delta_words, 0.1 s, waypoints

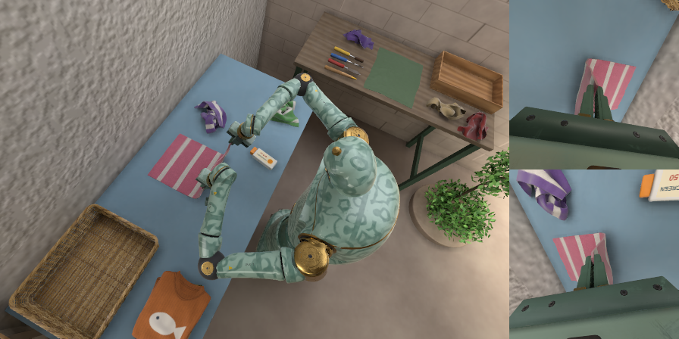R 13 962 592, -37 91 17, 83 41 -39, 3. L -91 960 372, -37 91 18, -83 -41 39, 4. Base. Camera 1148, 11 90 43, 99 -12 0

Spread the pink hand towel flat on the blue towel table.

R right 25 down 31 near 9 tipnear 2 tipright 4 close 3 L right 24 down 31 near 8 tipnear 2 tipright 5 close 4 B500500500
